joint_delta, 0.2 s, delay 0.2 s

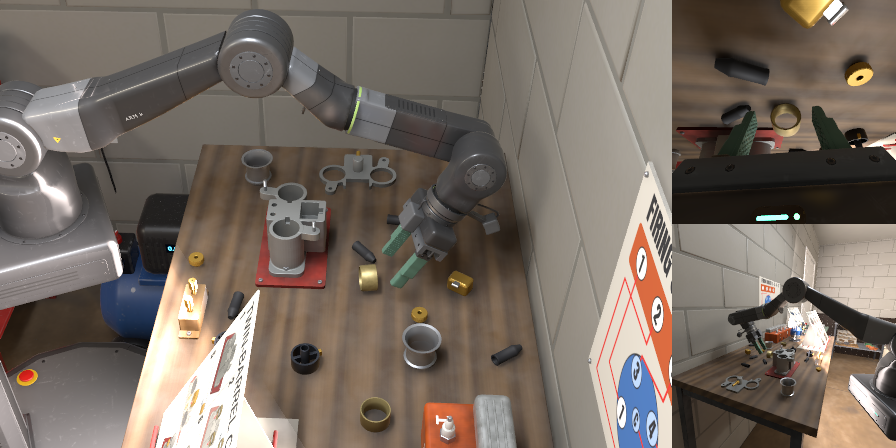R joints 27 75 30 -7 106 167, 579 -363 46, -51 13 -85, -24 -97 0, 64. Torso joints 482. Base. Camera 117 -1260 1028, 28 69 -67, 93 -37 0

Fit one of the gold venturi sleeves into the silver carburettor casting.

R504484563499455502494 B500500500
